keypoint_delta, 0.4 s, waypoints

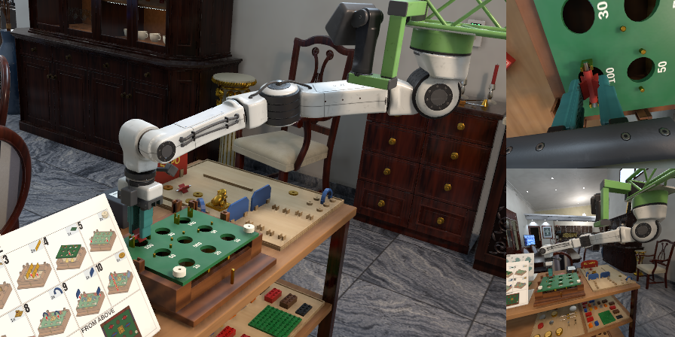R -217 602 1164, 0 100 0, 84 0 -54, 23. Base. Camera 720, 3 35 94, 100 -8 0

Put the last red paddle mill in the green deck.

R500500500491501505508501495 B500500500
